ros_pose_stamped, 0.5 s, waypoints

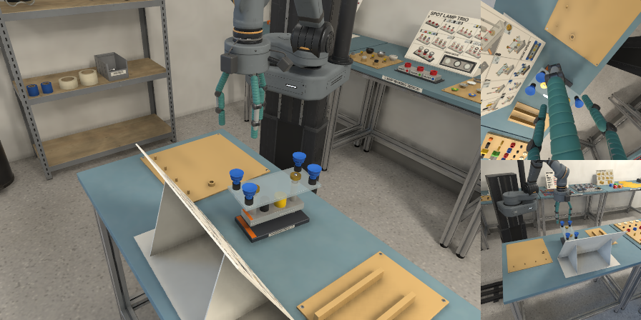R 496 164 267, 1 1 -100, -56 -83 -1, 100. Base. Camera 1167 622 678, -69 -48 -54, -58 81 2
pose: {position: {x: 0.4964, y: 0.1641, z: 0.2672}, orientation: {x: -0.956, y: 0.293, z: -0.003, w: 0.005}}
gripper: {position: 0.0998}
base: {forward: 0.0000, left: 0.0000, turn_left: 0.000}

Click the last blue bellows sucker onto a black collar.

pose: {position: {x: 0.4501, y: 0.1233, z: 0.2768}, orientation: {x: -0.956, y: 0.293, z: 0.000, w: 0.001}}
